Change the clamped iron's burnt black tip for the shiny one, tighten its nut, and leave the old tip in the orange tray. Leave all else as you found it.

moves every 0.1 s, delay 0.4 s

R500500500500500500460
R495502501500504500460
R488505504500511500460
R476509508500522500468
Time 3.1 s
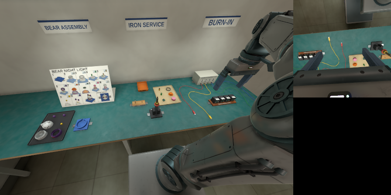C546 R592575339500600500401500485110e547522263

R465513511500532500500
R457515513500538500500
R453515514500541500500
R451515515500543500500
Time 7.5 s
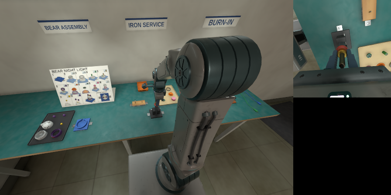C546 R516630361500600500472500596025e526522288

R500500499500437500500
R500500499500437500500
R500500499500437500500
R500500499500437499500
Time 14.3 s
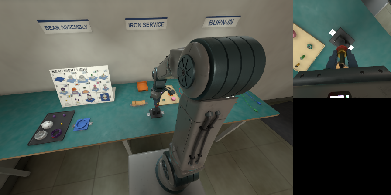C546 R516630361500600500462500407025e527522288

R500500499500437500500
R500500499500441500500
R500500499500461500500
hold
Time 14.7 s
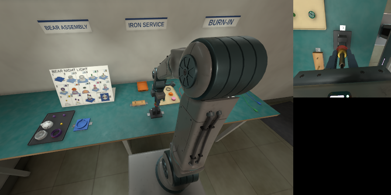C546 R516630361500600500549500413025e528522288

hold
R500500499500500500500
hold
R500500499500501500510
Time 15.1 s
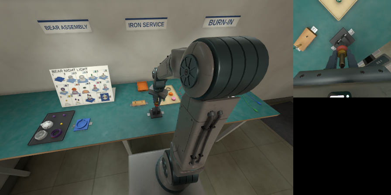C546 R516630361500600500588500453025e528522288

R500500499500504500500
R500500500500510500500
R500500500500529500500
R500500500500549500500
R500500500501561500500
R500500500501563500500
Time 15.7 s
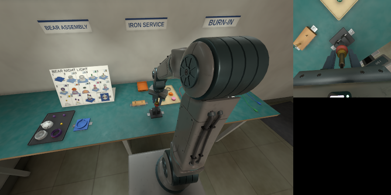C546 R516630361500600500587500450035e528522289

R500500500500563501500
R500500500500564501500
R500500500500564500500
R500500500500563500500
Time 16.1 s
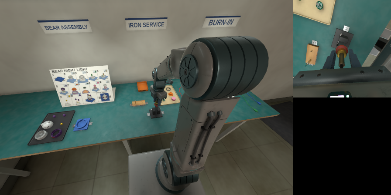C546 R516630361500600500535500406035e528522288

R500500500500563501500
R500500500500563501500
R500500500499563500500
R500500500499563500500
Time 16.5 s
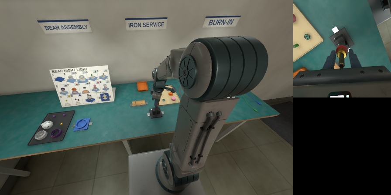C546 R516630361500600500448500414035e527522288

R500500500500563500500
R500500500500563500500
R500500500500563500500
R500500500500564501500
